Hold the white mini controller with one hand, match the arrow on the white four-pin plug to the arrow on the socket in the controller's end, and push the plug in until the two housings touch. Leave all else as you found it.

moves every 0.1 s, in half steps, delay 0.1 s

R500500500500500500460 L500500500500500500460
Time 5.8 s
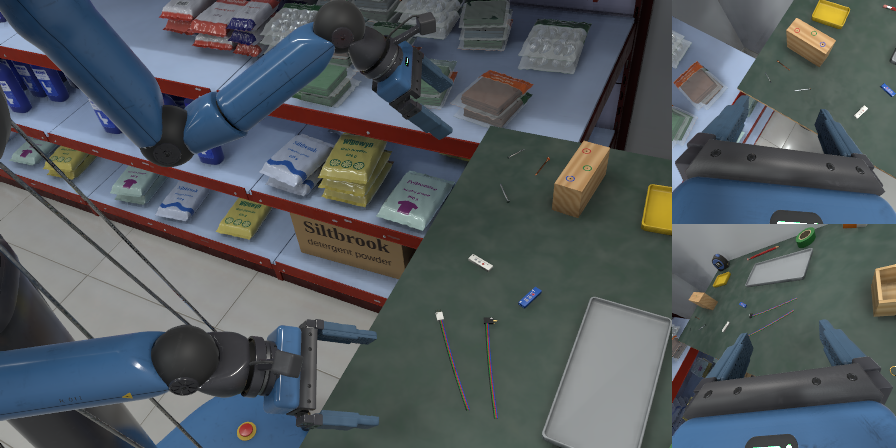C544 R481676363585552512495530405094e355628344 L518660475563577505487517402094e407645460

R504500502506502502460 L500500496500502502460
R512500505518506505460 L501502488502504506460
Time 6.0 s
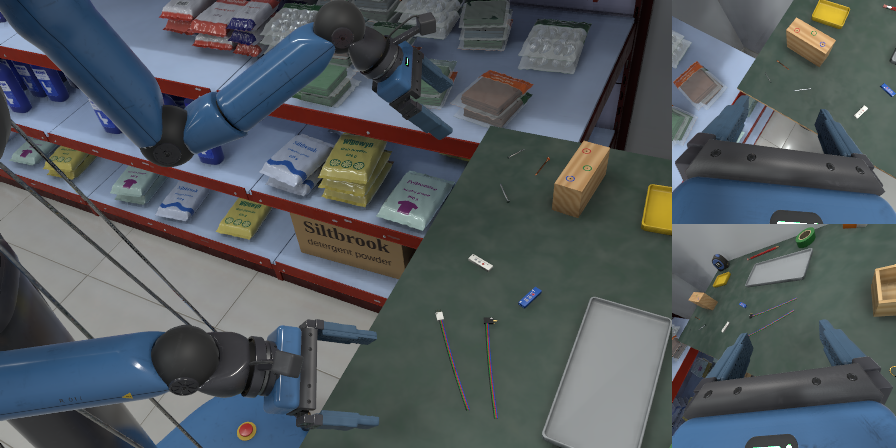C544 R481676363585552512495531405094e355628344 L518660475563577505487517402094e407645460

R525500513537514512500 L504506472505508510500
R539502520557524521500 L507514454507512518460
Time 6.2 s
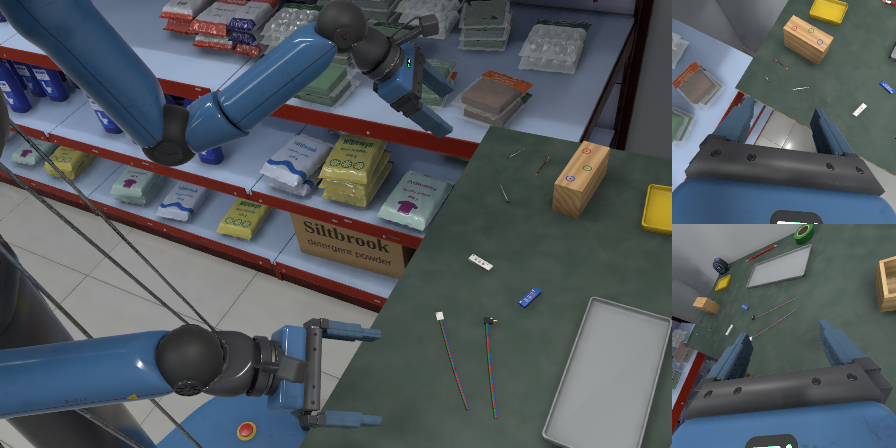C544 R483677363584553514490540409091e356629346 L518660473561579505484518403072e408644460

R547502525574532528460 L511520437509516522465
R550502529580536534460 L514526425511518523500
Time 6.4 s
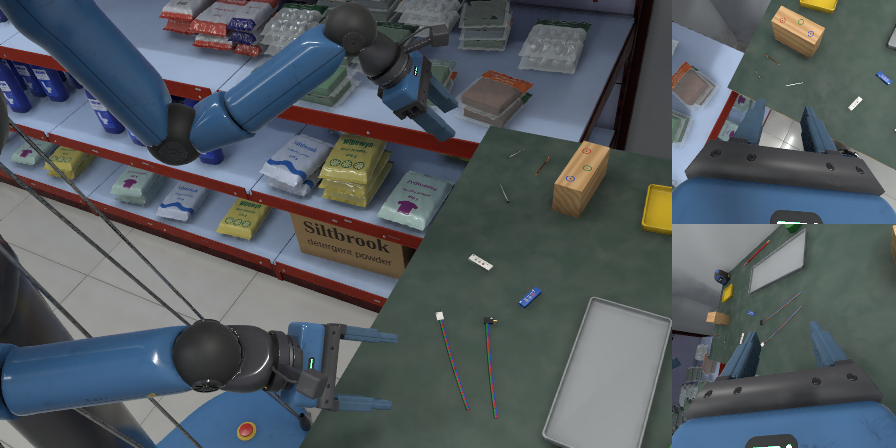C544 R489677367580557521472564429055e363634350 L519663465554584504476520405036e413643458

R546502532582540538472 L514530419509518526500
R540502530580542542500 L511534415507520526500
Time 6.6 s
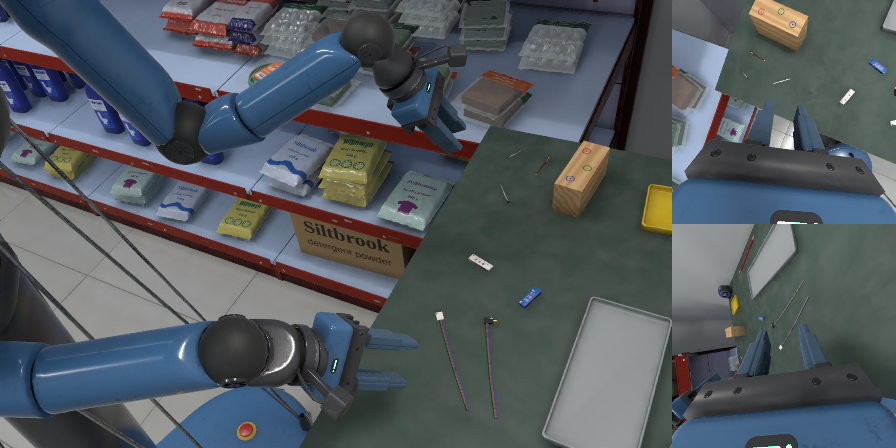C544 R493677369576560526458575449034e367636350 L520666458548588504469521407030e416642457

R534502530579542544500 L511538415507522526500
R530502530575544546500 L511542417505522526500
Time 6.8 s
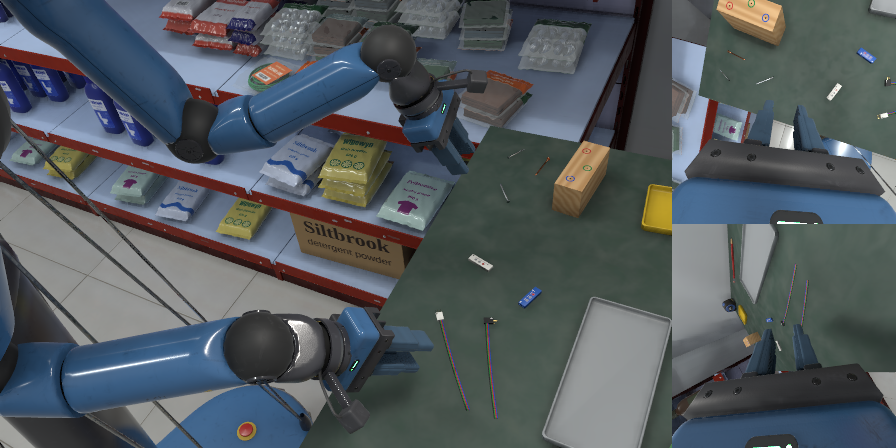C544 R497677373571563533440578481027e374640351 L522670449539592504460521411030e421639454

R526504531573546552500 L510542421503520526500
R522504529571546554500 L510544427503520526500
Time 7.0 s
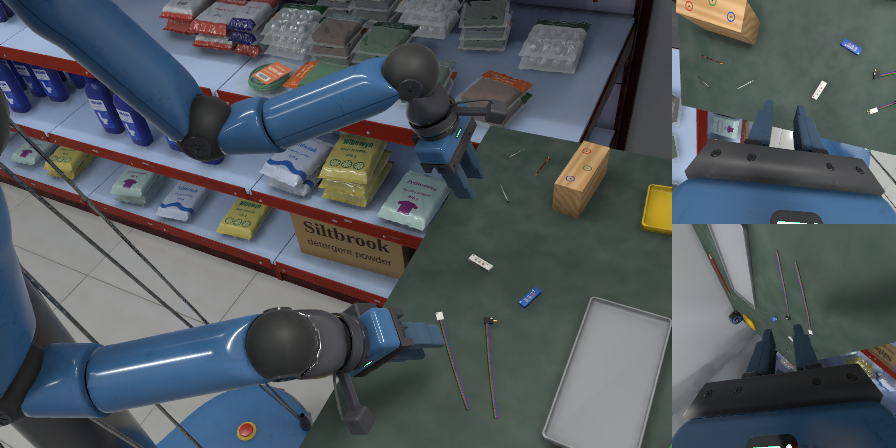C544 R501678376565565539426566513027e381643352 L523675440530595503451518415030e427636451

R520504529567548556500 L510546435503522524500
R516504529563548561500 L509548445501524524500
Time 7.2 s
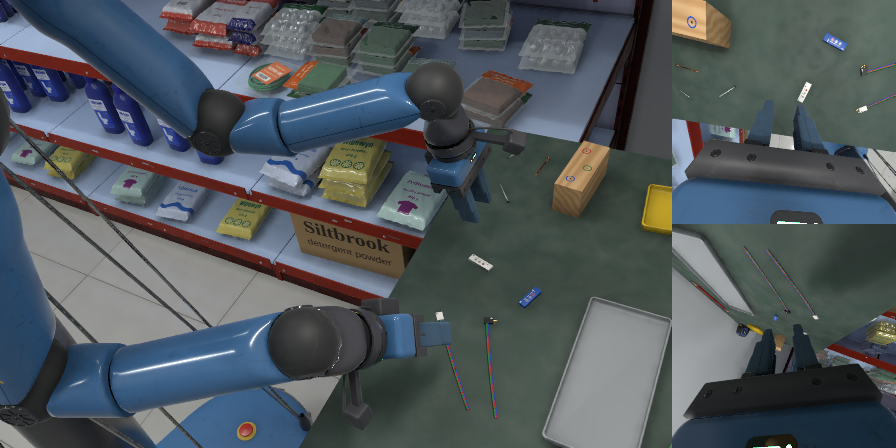C544 R503678379559567546420542542027e387645353 L524680432521598502443514419030e433632447

R512506527560548563500 L506546458499522524500
R510506528556550565500 L504540472499520522500
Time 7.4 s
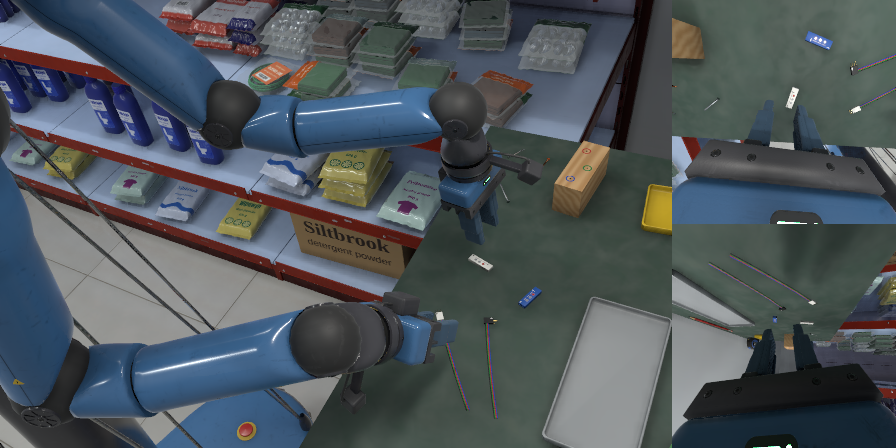C544 R505679383552568551423511563027e393646353 L525685427511599501435509425030e439627444

R508506528554550569500 L501532484499516516500
R505508526550550571500 L500520494499510510500
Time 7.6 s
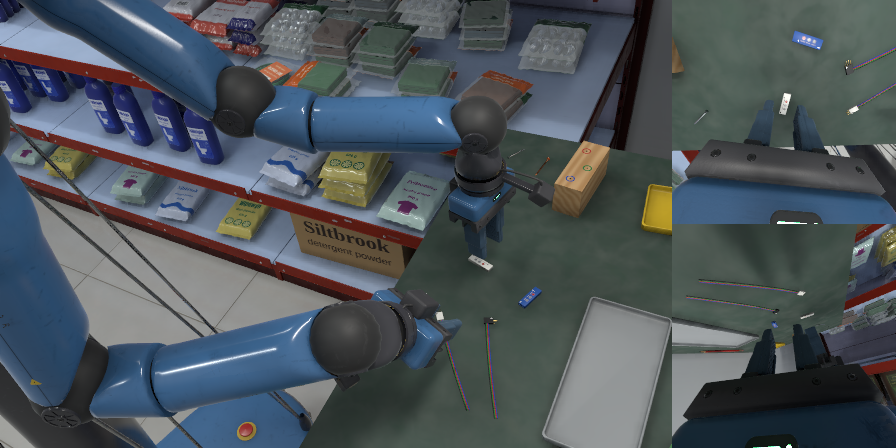C544 R506680387543569558444470577027e401648353 L526690424502600501428502431030e447619441

R503508524544550574500 L498510498498504506500
R499508526542550576500
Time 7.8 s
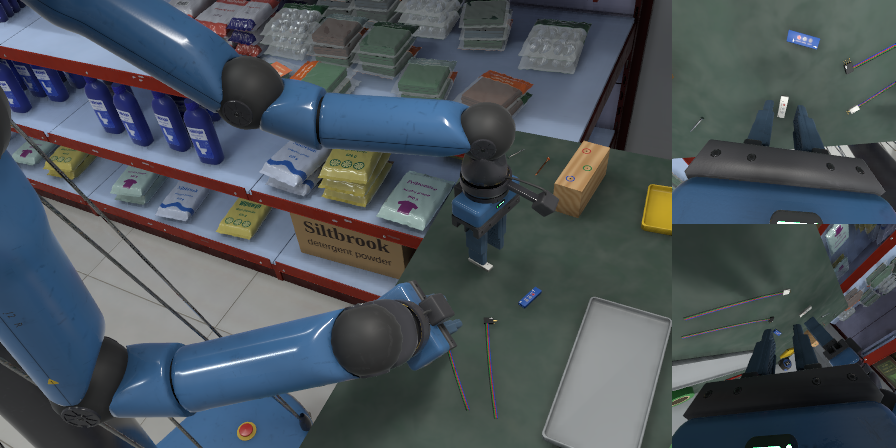C544 R506681388537570562463450578027e404648353 L526692423500600500427500432030e449618441

R499510524538550576500
R499512522534550578500
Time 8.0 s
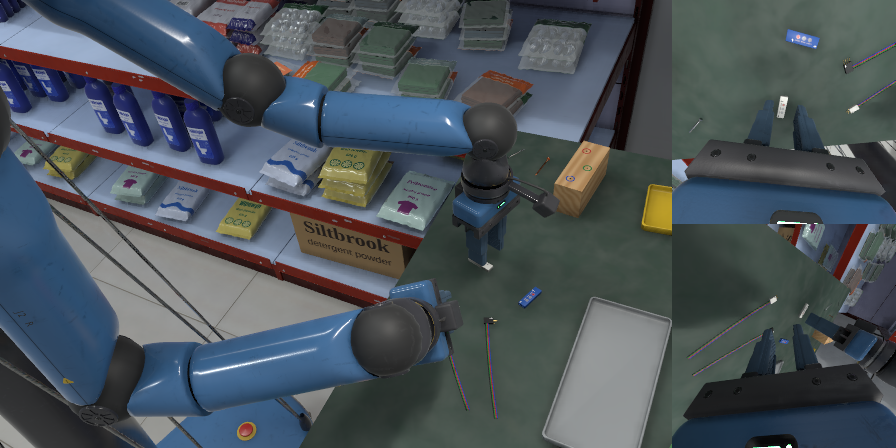C544 R506682391528569566496432573027e409648353 L526692423500600500427500432030e449617441

R497512520530550580500
R497514518525550583500
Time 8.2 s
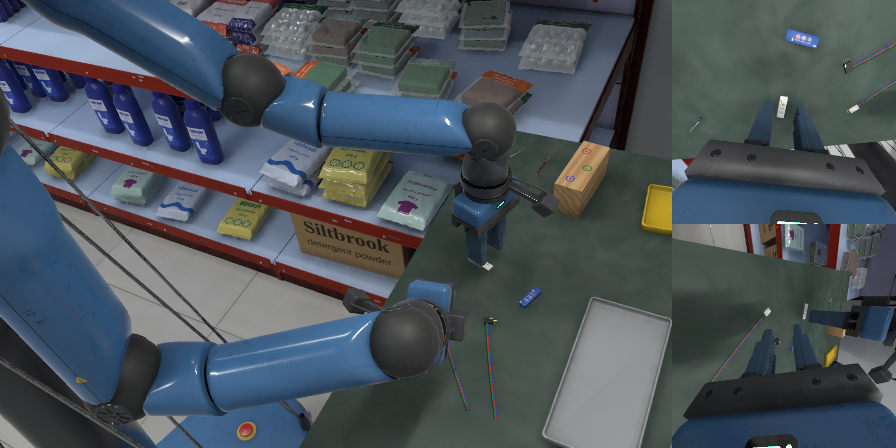C544 R506683394520568570530427562027e413648353 L525692423500600500427500432030e449617441

R497516518521548585500
R497516518519548587500
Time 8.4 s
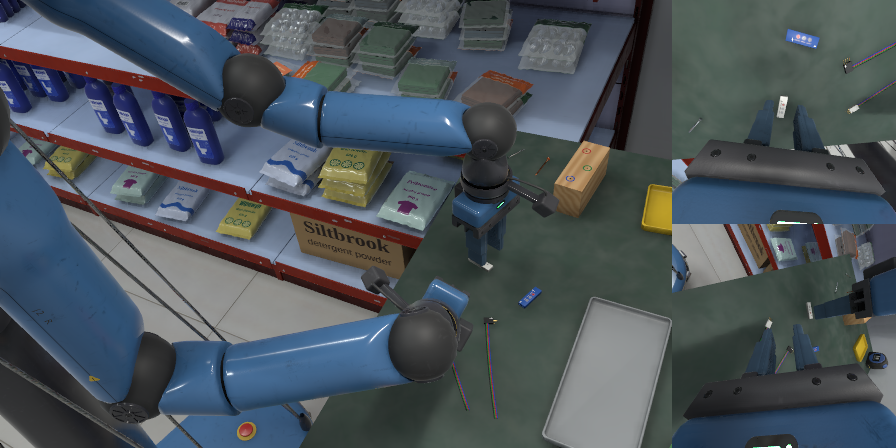C544 R506686396510567574570442543027e420648353 L526692423500600500427500432030e449617441

R497516514515546583500
R497516512508540578500
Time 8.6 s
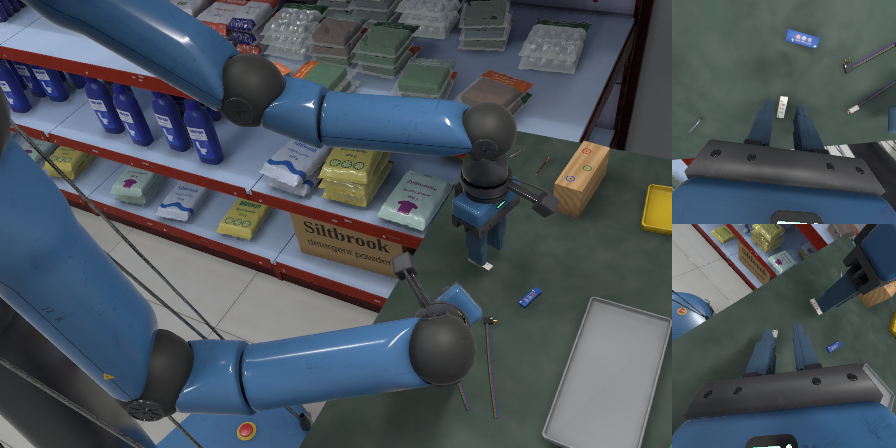C544 R505688398502564577591467526027e425647353 L526692423500600500427500432030e449617441

R498514508505530562500
R498508506502520542500 L500500500
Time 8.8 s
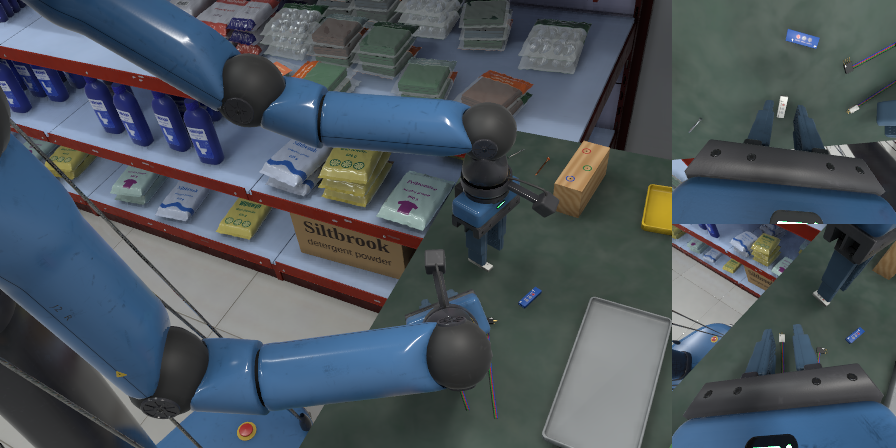C544 R505689399496563578598486516027e427647353 L526692423500600500427500432030e449617441

R500504502499512522500
hold
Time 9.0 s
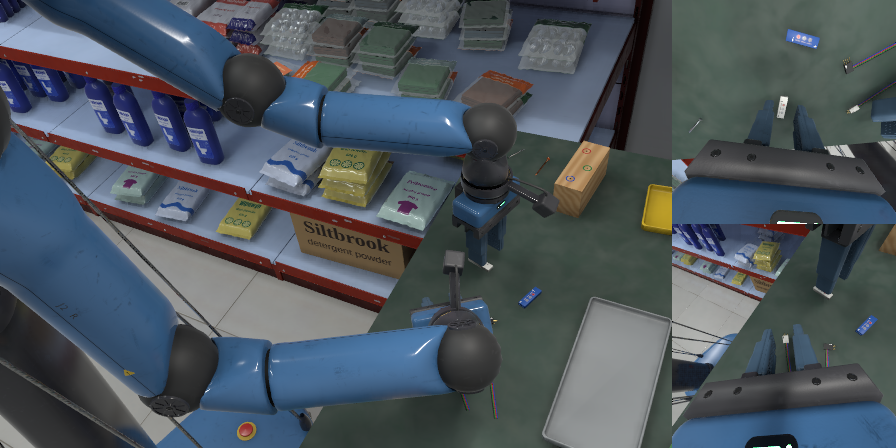C544 R505690399493562578600499510027e429646353 L526692423500600500427500432030e449617441

R498500500
hold
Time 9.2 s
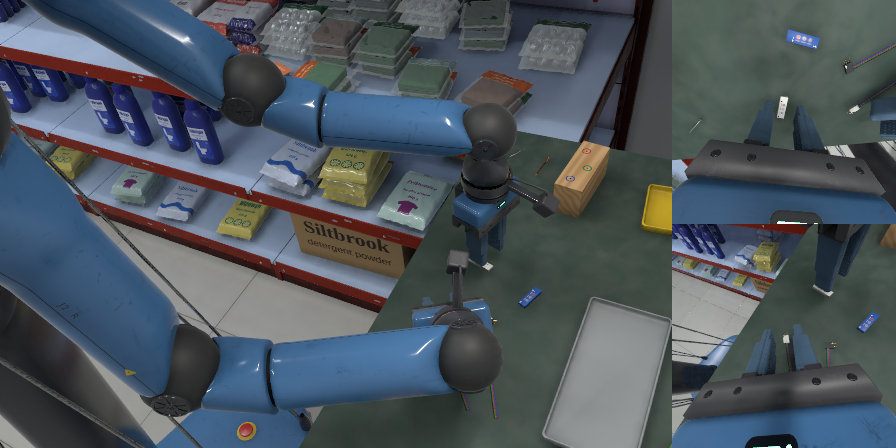C544 R505690399493562578600500509027e430646353 L526692423500600500427500432030e449617441

hold
R500504502 L500504500
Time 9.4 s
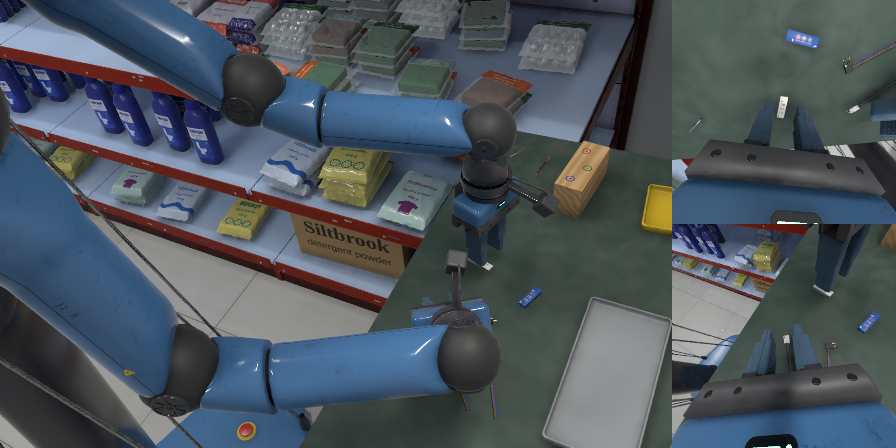C544 R505690400493562578600500509027e430646353 L526692423500600500427500432030e449617441

R498508506 L500510500
R499516512 L498520502
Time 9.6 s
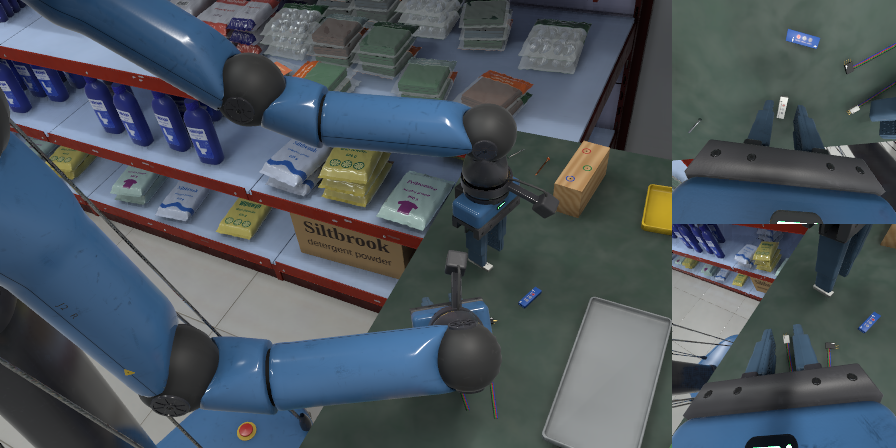C544 R505691400493562578600500509027e430646353 L526692423500600500427500432030e450616441

R497526514 L498528502
R497528514500498500500 L500530500
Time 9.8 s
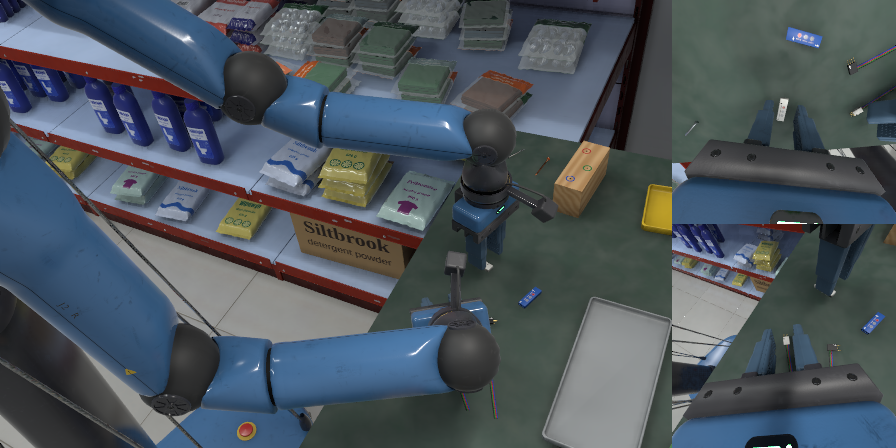C544 R505693401493562578600500509027e430646353 L525695424500600500427500432030e450616441

R499524510 L502524500
R500516506 L500518500
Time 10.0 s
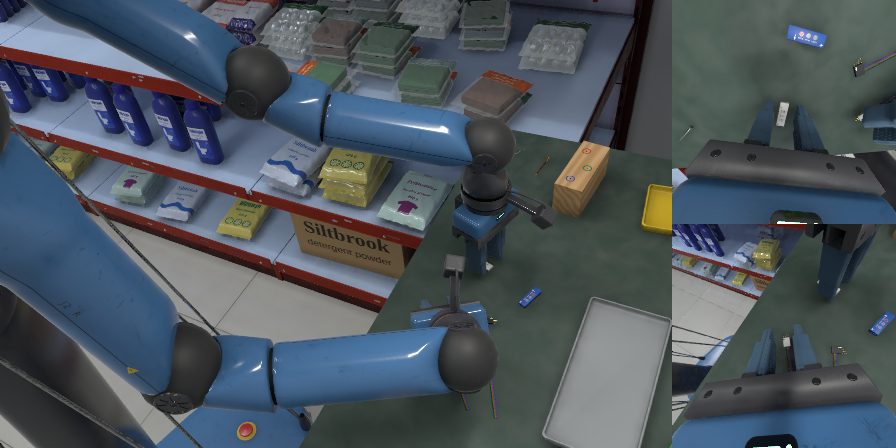C544 R505696403492562578600500510027e430646353 L525698424500600500427500432030e452614441

R500508504 L500508500
R498504502 L500504500
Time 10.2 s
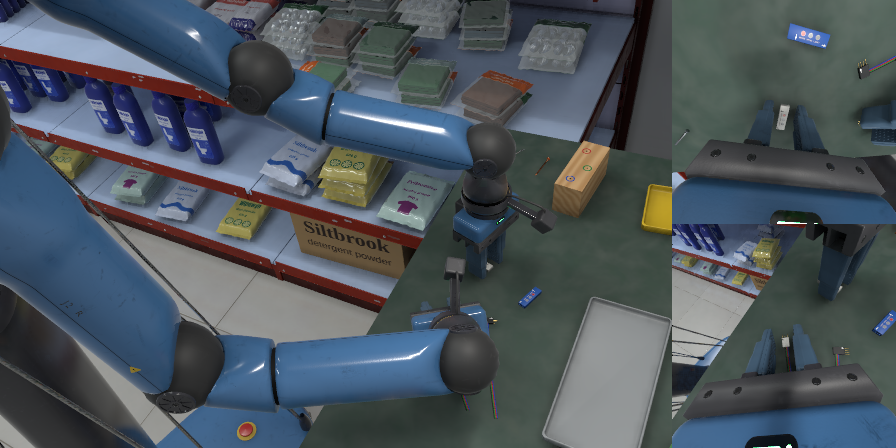C544 R505698403492562578600500510027e431646354 L526700424500600500427500432030e453612440

hold
hold
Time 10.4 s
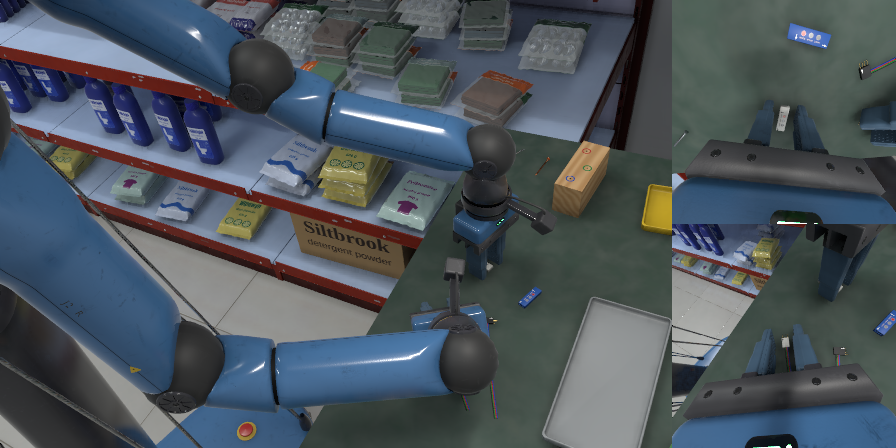C544 R504698403492562578600500510027e431646354 L526701424500600500427500432030e454611440

R500498500500500500473 L500498500500500500470
hold
hold
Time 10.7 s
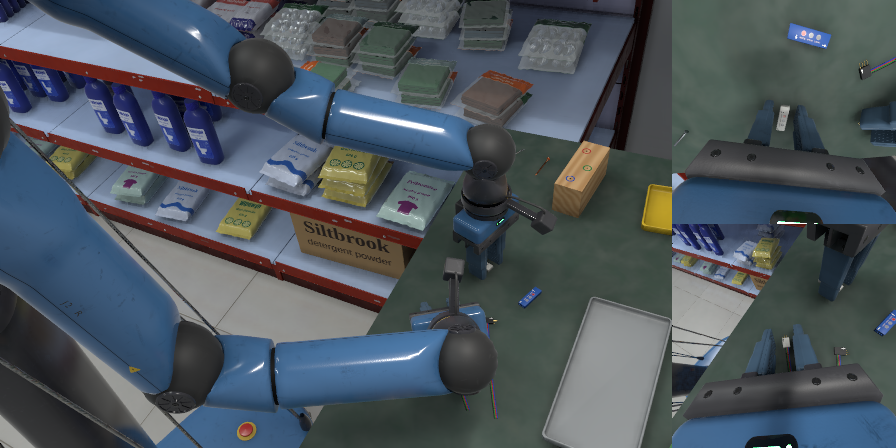C544 R504698404492562578600500510027e431646354 L526700424500600500427500432030e454611440

hold
L498500500
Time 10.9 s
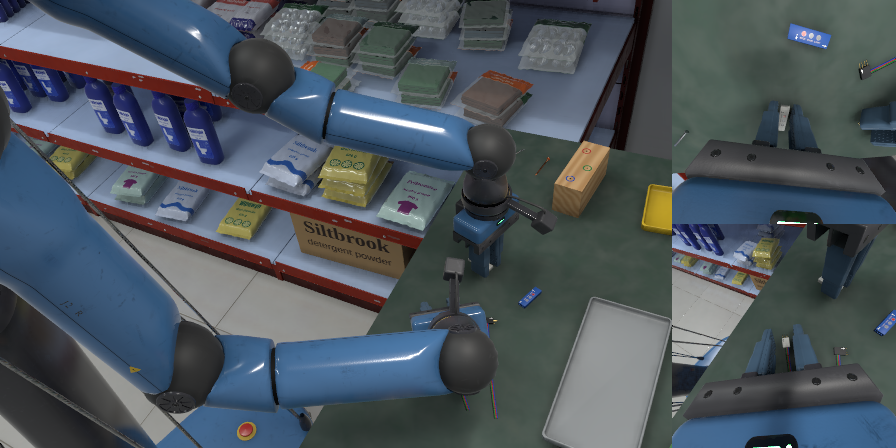C544 R504698403492562578600500510022e431646354 L526700424500600500427500432012e454611440

hold
hold
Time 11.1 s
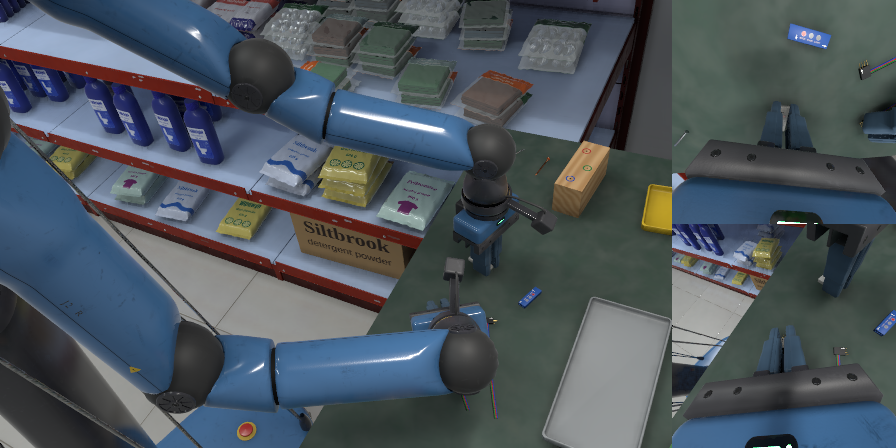C544 R504698403492562578600500510009e431646354 L526700424500600500427500432011e453611440

hold
R500498500 L500494500
R500496500 L498488500500504500500
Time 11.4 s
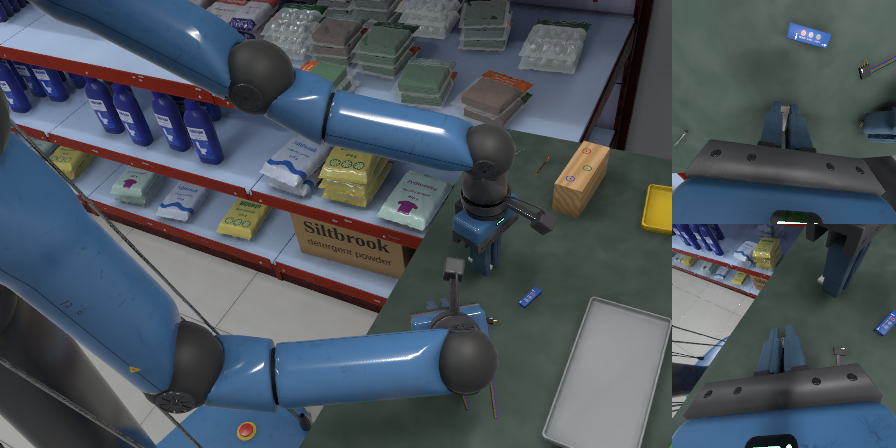C544 R504698403492562578600500510009e431646354 L525700424500600500427500432011e453612440

R500494500 L494484500500528500500
R500492500 L488482503500554500500
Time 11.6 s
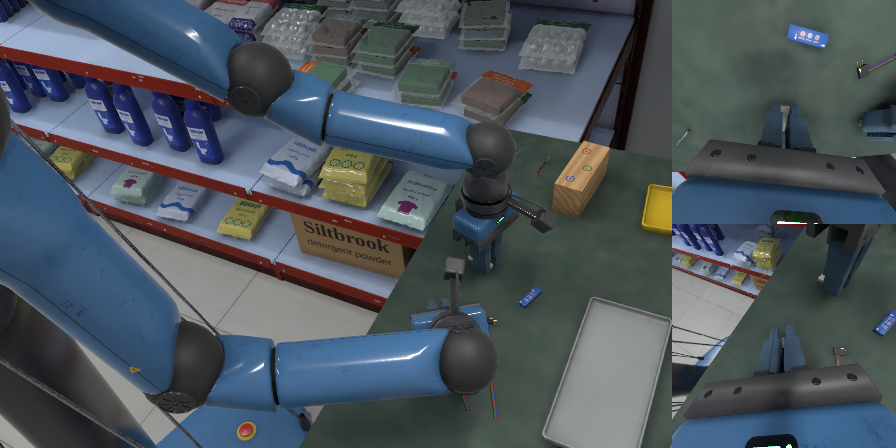C544 R505697403492562578600500510009e431646354 L526699424500600500426500433011e452613440

R500488500 L484484503500578500500
R502486500 L482488503500594500500
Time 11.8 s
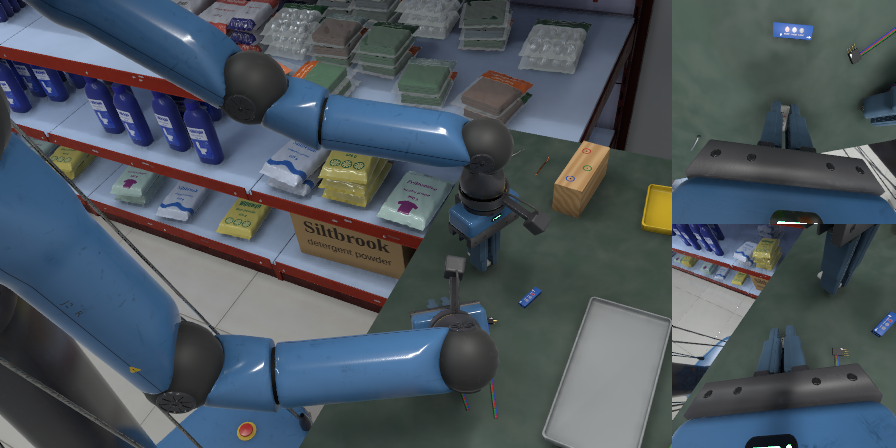C544 R505697403492562578600500510009e431646354 L524697424500600500414500449011e449617441

R504488502 L482492503500600500500
R508488502 L480496503500602500500
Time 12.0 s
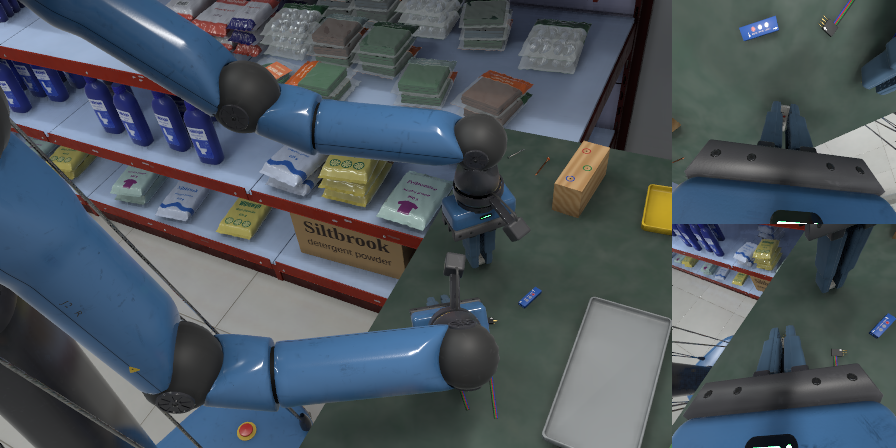C544 R505695403492562578600500510009e431646354 L522696424500600500400500491011e445622442

R512490503 L480498503500602500500
R514492505 L480498501500602500500
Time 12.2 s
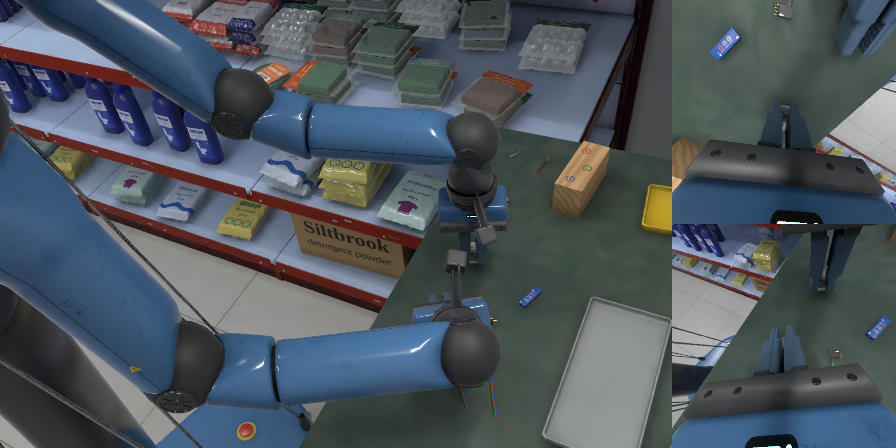C544 R506694404492562578600500510009e431646354 L520695425500600500402500521011e443623442

R512496507 L480500501500602500500
R510500507 L480502501500602500500
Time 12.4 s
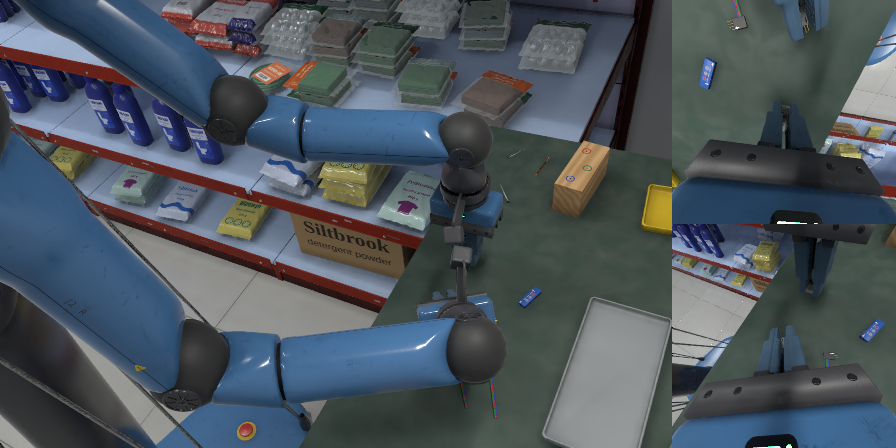C544 R507693404492562578600500510009e433646354 L518695425500600500417501556011e441626443

R511502509500502500500 L480502499502602500500
R509502510 L482502497502602500500
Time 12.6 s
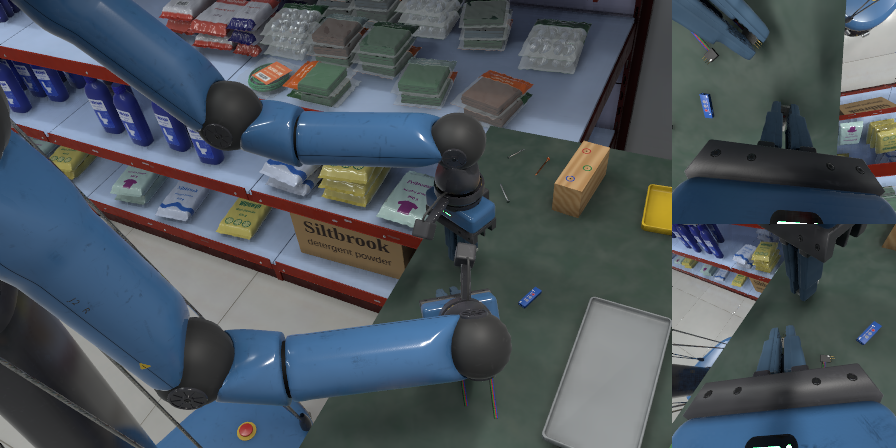C544 R509693405492562578600500510009e434645354 L516695425500600500445501583011e438628443

R507500510 L484502497500602502500
R503500510 L484502497500602502500
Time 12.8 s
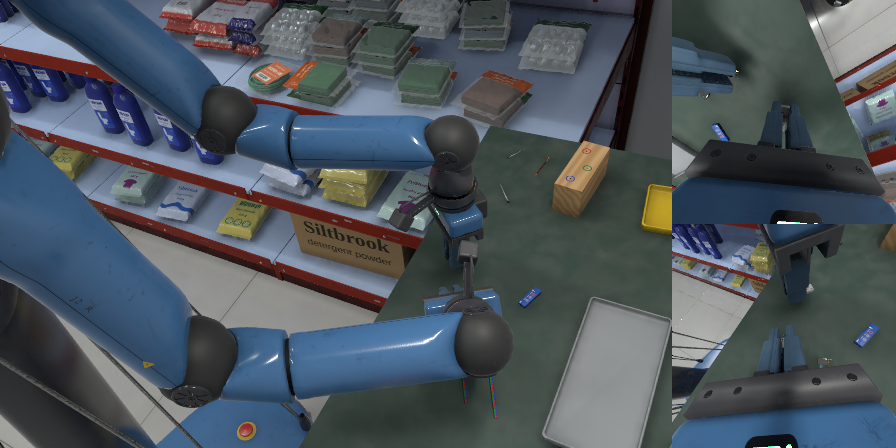C544 R510693406493562578600500509009e435645354 L514696424501600500481500598011e436629443

R503502510 L486502495500602500500
R503502510 L488502493500602500500
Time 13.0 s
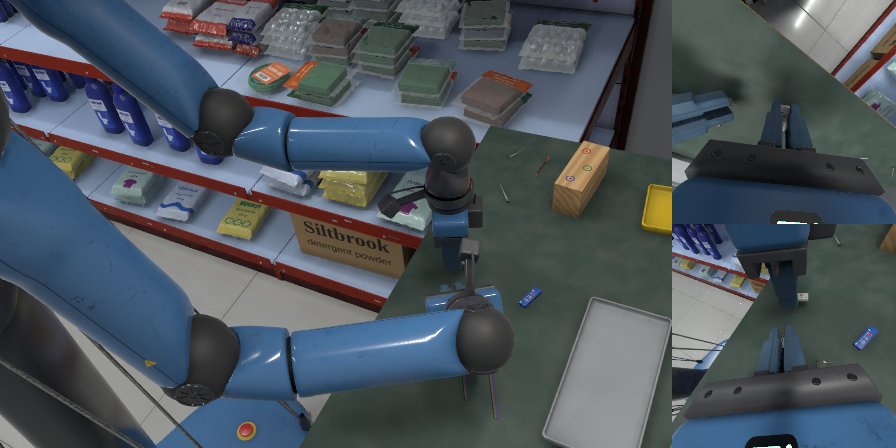C544 R510693407493562578600500509009e436645355 L512696424500600500519500598011e435630443

R501500510 L489502491500602500500
R500498508 L491502490500600500500
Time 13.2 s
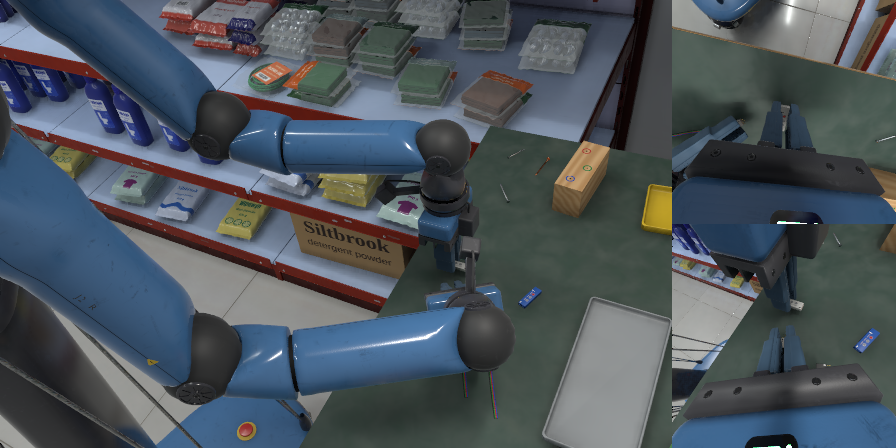C544 R510694409493562578600500509009e436645355 L511696423500600500563500578011e433631443

R500500508 L493502488500594500500
R500500508 L497500488500586500500
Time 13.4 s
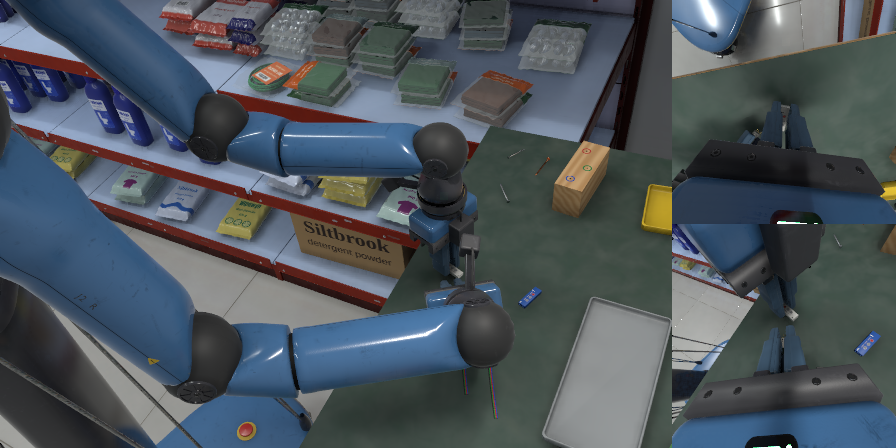C544 R510694409493562578600500509009e436645355 L510697422500600500582500557011e433632443

L500500492500562500500
R498498502 L500500496500538500500
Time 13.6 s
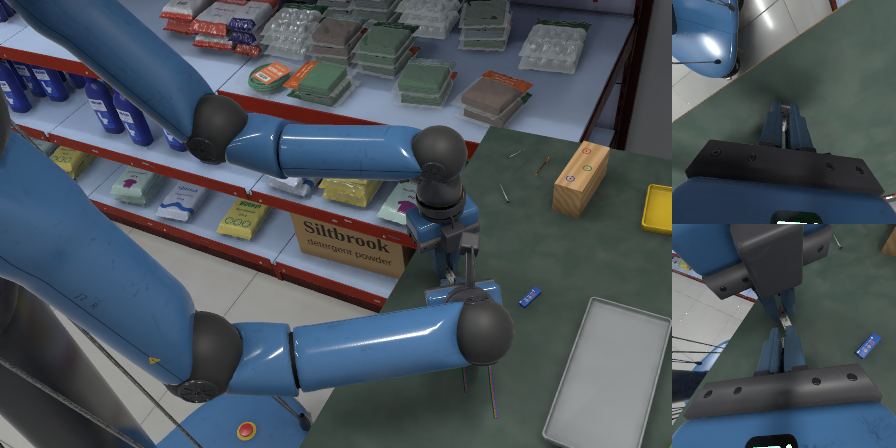C544 R510694410493562578600500509009e436645355 L510697421500600500598500521011e433631442

L500500498500518500500
hold
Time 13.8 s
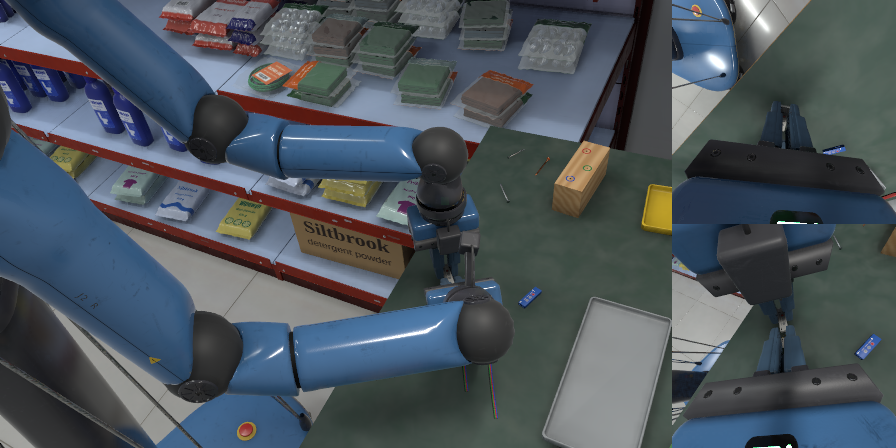C544 R510694410493562578600500509009e436645355 L510697420500600500599500511011e433631442

hold
R500500502 L500498500500500500500
R500500506
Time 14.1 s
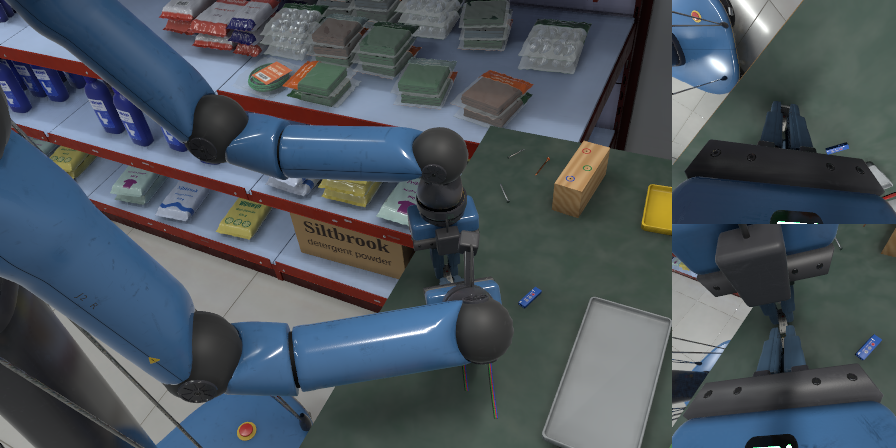C544 R510694411493562578600500509009e436645356 L510697420500600500600500509011e433631442

R498500508502500500500
R499500510504500500500
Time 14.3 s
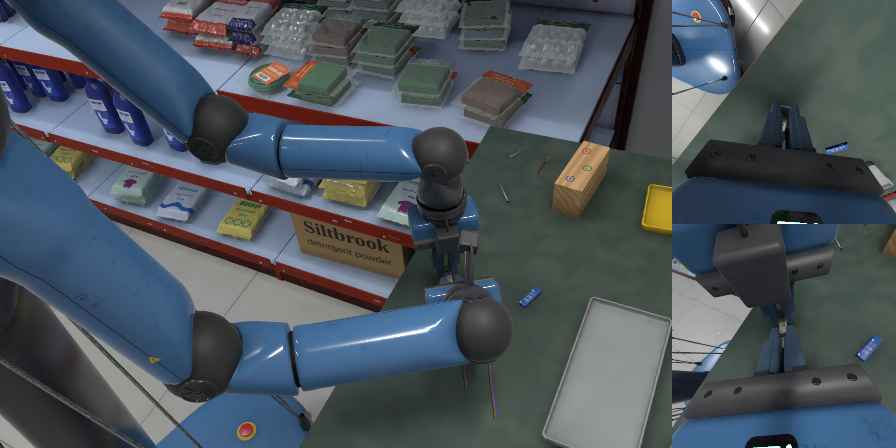C544 R510694411493562578600500509009e436645356 L510697420500600500600500509011e433631442

R499500512506500502500
R499498514
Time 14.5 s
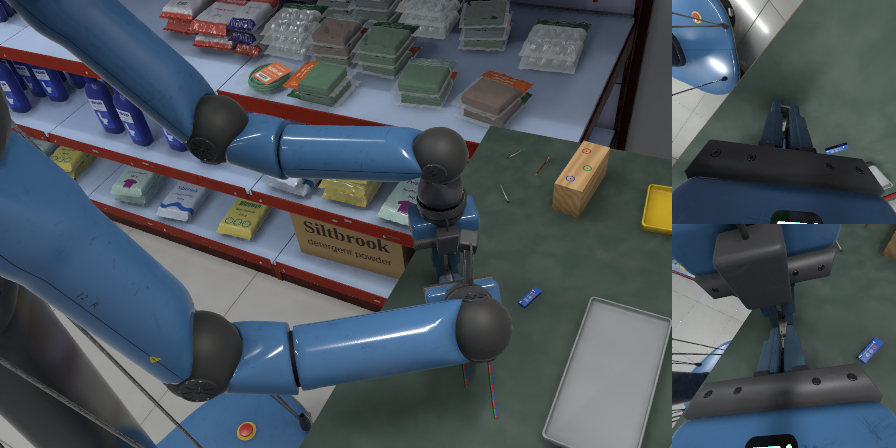C544 R510694412493561579600500509009e436645356 L510697421500600501600500509011e433631442

R499498514504500500500
R497498516
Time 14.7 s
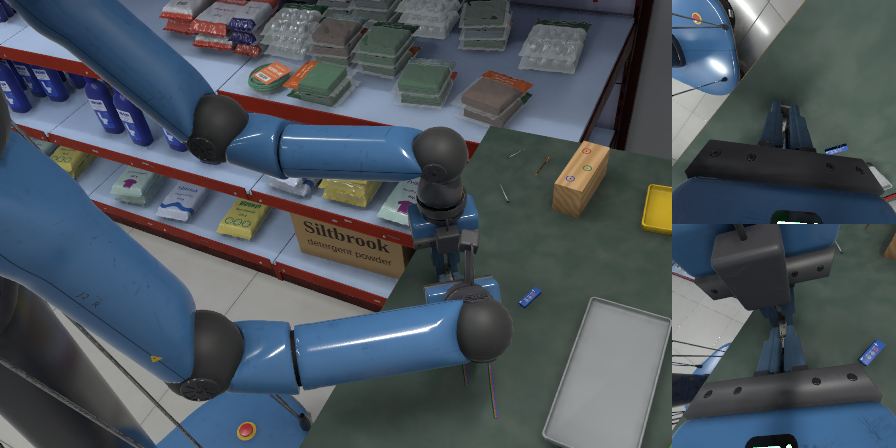C544 R510694413493560579600501509009e437645356 L510697421500600501600500509011e433631442

R497498516
R497498514
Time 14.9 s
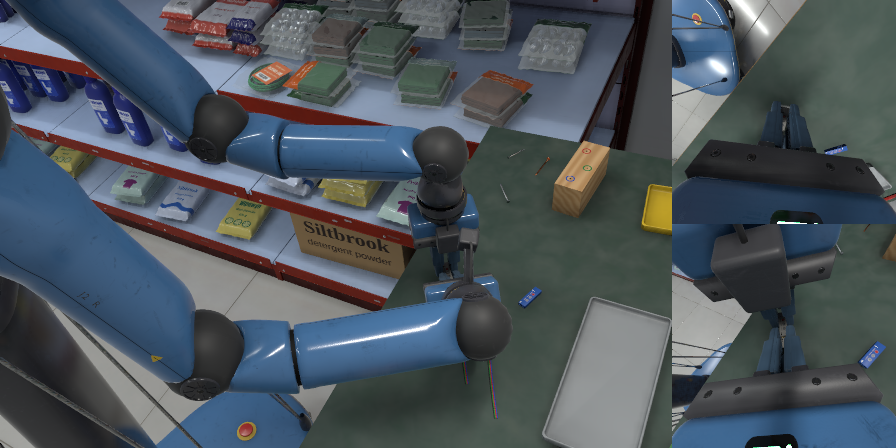C544 R510694413493560580600500509009e436645356 L510697422500600501600500509011e433631442

hold
L499500490
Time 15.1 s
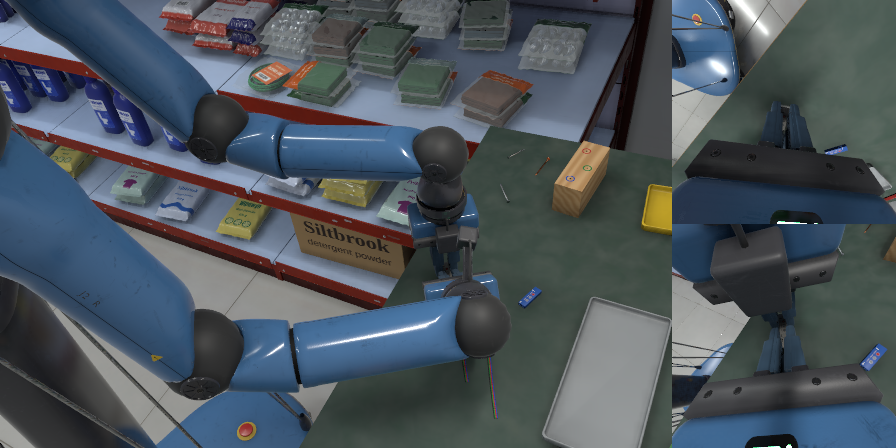C544 R510694414493560580600500509009e436645356 L510697422500600501600500509011e433631442

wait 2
R498498508502500500500
R498498504
R498498500500500500500
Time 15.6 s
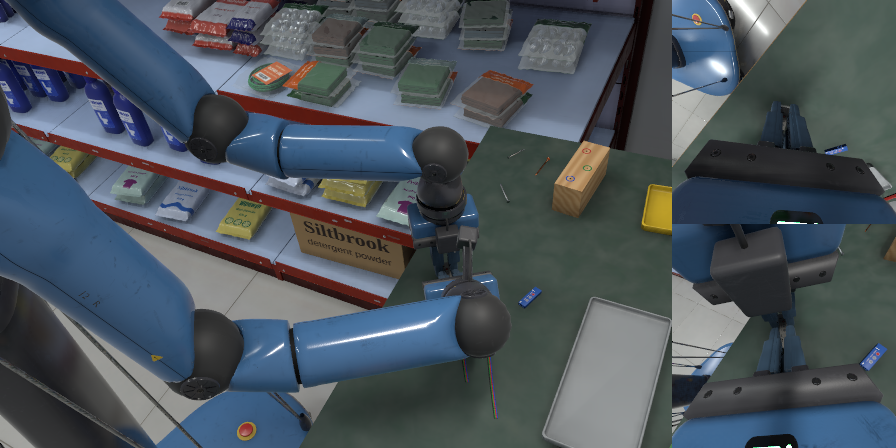C544 R510694414493561579600500509009e436645356 L510697421500600501600500509011e433631442

R500498498498500500500
R500500498498500500500
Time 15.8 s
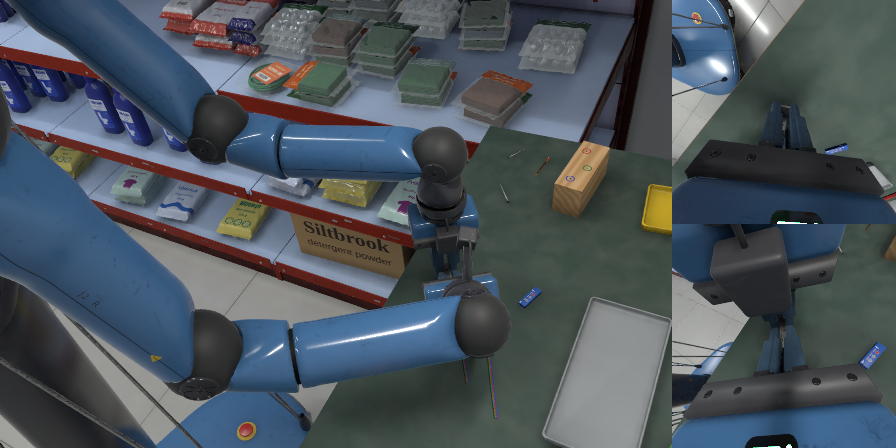C544 R510694413493561579600500509009e436645356 L510697421500600501600500509011e433631442

R500500496
hold
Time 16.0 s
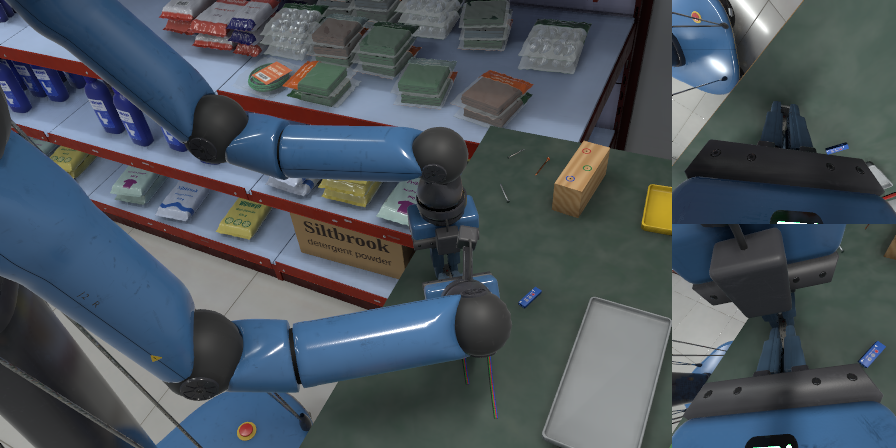C544 R510694413493562578600500509009e436645356 L510697420500600500600500509011e433631442

hold
R500500500498500500500
hold
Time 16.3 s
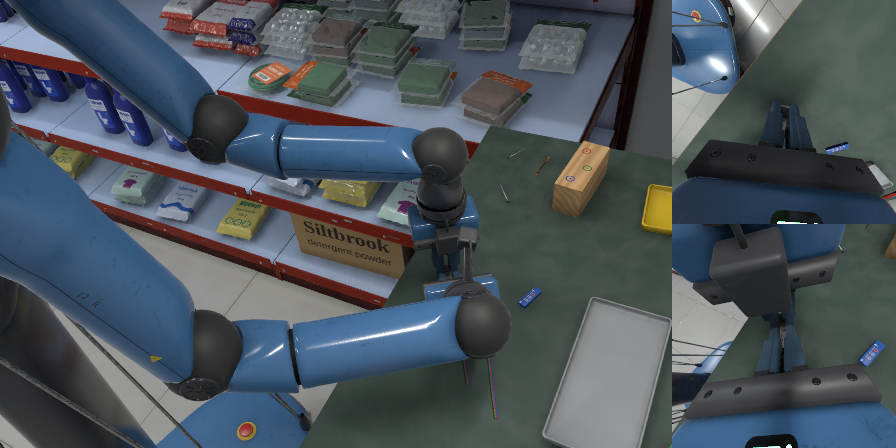C544 R510694413493561579600500509009e436645356 L510697420500600500600500509011e433631442

hold
R500504500 L500504500
